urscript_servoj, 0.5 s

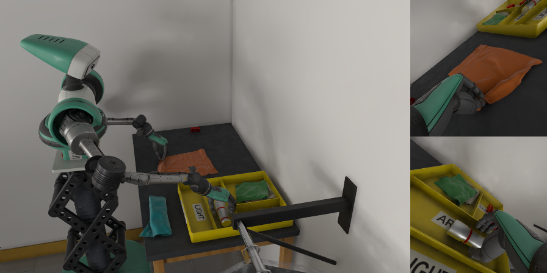R joints 60 68 -82 90 48 -31 44, 553 -374 51, 11 1 -99, 99 0 11, 47, tips 15 15 124, 21 78 125, 4 77 125, -12 79 122, -27 80 109. L joints -13 36 -18 129 21 -62 25, 355 143 26, -3 -15 -99, -97 24 0, 0, tips 15 -42 125, 21 -55 126, 3 -49 126, -13 -47 121, -28 -49 109. Torso joints 346. Base. Camera 246 -1619 1069, 17 87 -47, 98 -20 -3
servoj([1.0474, 1.1897, -1.4272, 1.5637, 0.8304, -0.5438, 0.7683]) # right
rq_move(129) # right
set_thumb([0.015, 0.015, 0.124]) # right
set_index([0.021, 0.078, 0.125]) # right
set_middle([0.004, 0.077, 0.125]) # right
set_ring([-0.012, 0.079, 0.122]) # right
set_little([-0.027, 0.080, 0.109]) # right
servoj([-0.2220, 0.6335, -0.3111, 2.2496, 0.3726, -1.0821, 0.4385]) # left
rq_move(255) # left
set_thumb([0.015, -0.042, 0.125]) # left
set_index([0.021, -0.055, 0.126]) # left
set_middle([0.003, -0.049, 0.126]) # left
set_ring([-0.013, -0.047, 0.121]) # left
set_little([-0.028, -0.049, 0.109]) # left
set_torso([0.346])
set_base([0.000, 0.000, 0.0000])

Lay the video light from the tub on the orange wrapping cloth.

servoj([1.0220, 1.1689, -1.4284, 1.5357, 0.8001, -0.5196, 0.7887]) # right
rq_move(130) # right
set_ring([-0.013, 0.078, 0.122]) # right
rq_move(254) # left
set_thumb([0.017, -0.064, 0.116]) # left
set_index([0.020, -0.043, 0.121]) # left
set_middle([0.004, -0.042, 0.123]) # left
set_ring([-0.013, -0.046, 0.121]) # left
set_base([0.000, 0.000, 0.0002])
